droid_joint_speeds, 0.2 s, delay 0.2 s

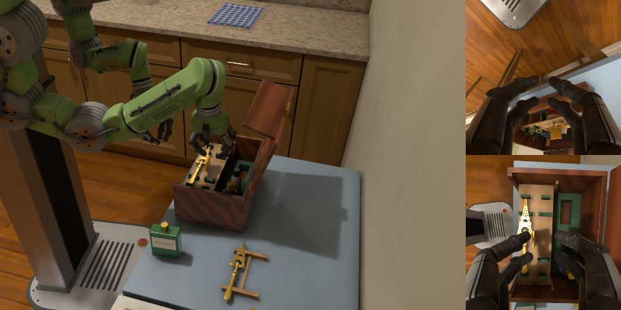R joints -6 -14 70 68 123 165 125, 480 -82 946, 4 29 -96, 100 -8 2, 35, tips 18 -26 147, 18 25 147, -18 24 146, -18 -25 146. L joints -39 -63 65 111 39 -113 -56, 292 21 885, 26 -24 -94, 67 75 -1, 13, tips 18 15 146, 18 -14 146, -18 -14 146, -18 14 146. Torso joints 690. Base. Camera 607 -919 1570, -7 79 -61, 99 12 3

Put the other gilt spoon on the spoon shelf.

[0.58, 0.10, -0.01, -0.17, 0.13, -0.03, -0.44, 0.72, 0.000, 0.000, 0.000, 0.000, 0.000, 0.000, 0.000, 0.000, 0.000, 0.000, 0.000, 0.000, 0.00, 0.00, 0.00, 0.00, 0.00, 0.00, 0.00, 0.90, 0.000, 0.000, 0.000, 0.000, 0.000, 0.000, 0.000, 0.000, 0.000, 0.000, 0.000, 0.000, 0.000, 0.000, 0.000, 0.00]
